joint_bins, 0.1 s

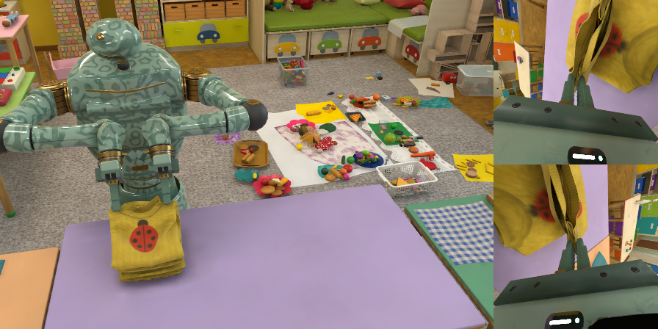R joints 114 23 -94 115 85 -106 37, 587 -48 912, 69 1 -73, 73 1 69, 6. L joints 108 31 -88 119 83 -109 34, 592 89 914, 70 0 -71, -71 -1 -70, 7. Torso joints 168. Base. Camera 1599 106 1683, -82 17 -55, 21 98 -1

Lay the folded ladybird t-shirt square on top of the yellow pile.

126 128 124 134 121 124 137 1 125 129 124 134 120 125 135 14 128 128 128 128
